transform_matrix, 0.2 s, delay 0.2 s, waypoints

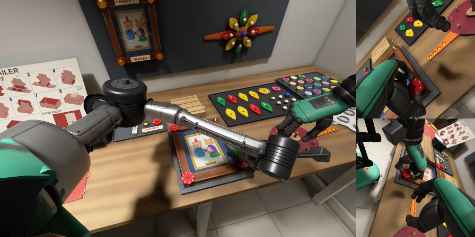R 545 -86 122, 0 0 -100, -40 92 0, 35, tips 15 22 124, 24 72 125, 7 72 125, -10 40 66, -21 39 60. L 450 24 41, -1 1 -100, -86 -51 0, 21, tips 17 -22 106, 17 -71 107, 6 -45 64, -10 -42 58, -22 -42 52. Base. Head 30 35. Camera 140 44 482, 62 41 -67, 49 -87 -7
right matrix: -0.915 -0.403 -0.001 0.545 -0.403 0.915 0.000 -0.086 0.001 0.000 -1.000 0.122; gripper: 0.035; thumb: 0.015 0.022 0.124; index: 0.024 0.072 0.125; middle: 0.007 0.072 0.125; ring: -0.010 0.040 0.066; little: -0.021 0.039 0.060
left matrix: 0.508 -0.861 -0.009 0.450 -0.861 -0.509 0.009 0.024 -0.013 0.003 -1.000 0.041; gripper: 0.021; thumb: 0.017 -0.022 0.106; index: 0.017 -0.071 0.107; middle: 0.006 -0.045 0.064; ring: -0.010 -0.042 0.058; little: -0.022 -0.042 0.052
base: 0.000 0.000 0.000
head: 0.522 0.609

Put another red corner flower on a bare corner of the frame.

right thumb: 0.015 0.021 0.124; middle: 0.006 0.071 0.125
left matrix: 0.500 -0.866 -0.008 0.450 -0.866 -0.500 0.010 0.024 -0.013 0.002 -1.000 0.036; gripper: 0.006; thumb: 0.017 -0.025 0.105; index: 0.018 -0.067 0.106; middle: 0.006 -0.045 0.065; ring: -0.010 -0.041 0.058; little: -0.021 -0.041 0.053
head: 0.522 0.608
